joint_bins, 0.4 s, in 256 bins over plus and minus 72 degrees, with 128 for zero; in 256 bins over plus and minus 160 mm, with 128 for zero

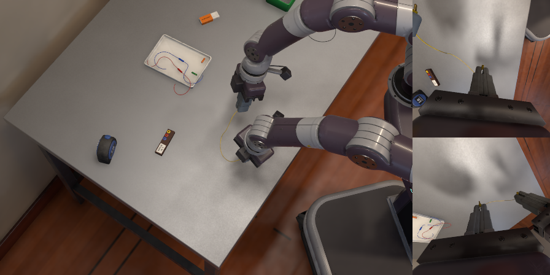R joints 24 18 54 75 31 30 -53, 458 -307 125, 20 19 -96, -5 98 19, 4. L joints -40 59 17 57 5 36 62, 479 -181 85, 10 -15 -98, -43 88 -18, 4. Torso joints 779. Camera 726 368 1590, -9 -38 -92, -97 24 0

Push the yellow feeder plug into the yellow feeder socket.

142 128 130 112 159 157 80 0 133 125 130 131 173 131 144 0 128
